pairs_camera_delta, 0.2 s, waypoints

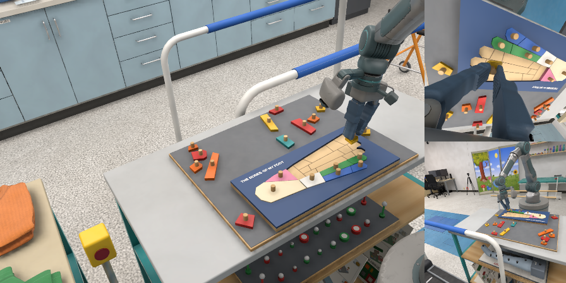R 374 -22 1039, -10 86 49, -88 15 -46, 11. Base. Camera 1508, -11 -81 -58

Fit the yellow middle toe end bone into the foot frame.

position x=+17 y=+7 z=-2 rotation rx=+0.5 ry=+6.5 rz=+3.8 grip=-2 | base forward=+0 left=+0 turn_left=+0.0
